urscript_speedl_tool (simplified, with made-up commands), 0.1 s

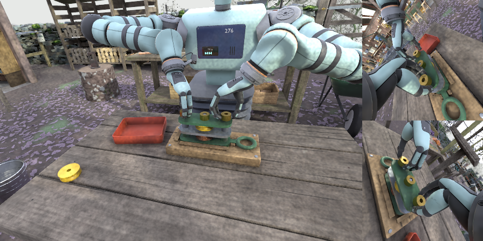R -6 252 486, 0 100 1, 25 1 -97, 30, tips 13 18 105, 18 60 106, 3 60 105. L 111 253 452, 1 100 0, 99 -1 -13, 29, tips 13 -19 104, 18 -60 105, 3 -60 105. Base. Camera 377, -3 50 86, 100 7 0

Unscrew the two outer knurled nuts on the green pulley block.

right: speedl(in_tool([0.000, 0.000, 0.000, 0.00, -0.02, 1.43]), a=5)
right: rq_move(226)
right: set_thumb([0.000, 0.000, 0.000])
right: set_index([0.004, -0.017, 0.004])
right: set_middle([0.000, -0.030, -0.005])
left: speedl(in_tool([0.000, 0.000, 0.000, 0.00, -0.03, 1.36]), a=5)
left: rq_move(206)
left: set_thumb([0.000, 0.000, 0.000])
left: set_index([0.002, 0.019, 0.000])
left: set_middle([0.000, 0.021, 0.000])
set_base([0.000, 0.000, 0.00])
